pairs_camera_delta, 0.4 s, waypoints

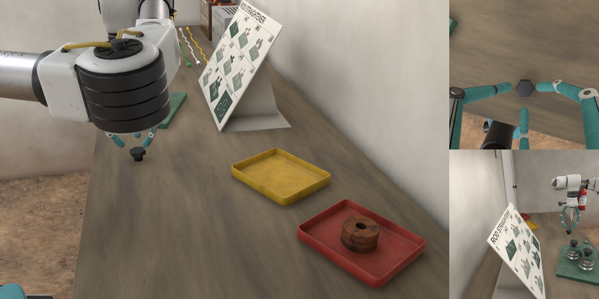R -199 -23 942, 0 89 46, -1 46 -89, 45, tips 0 -29 199, 25 14 199, -25 15 199. Base. Camera 465, 0 -89 -46

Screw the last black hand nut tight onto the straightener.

position x=+3 y=+14 z=+8 rotation rx=+0.0 ry=+0.1 rz=+0.1 grip=+1 thumb thumb_x=+0 thumb_y=+0 thumb_z=+0 index index_x=+0 index_y=+0 index_z=+0 middle middle_x=+0 middle_y=+0 middle_z=+0 | base forward=+0 left=+0 turn_left=+0.0
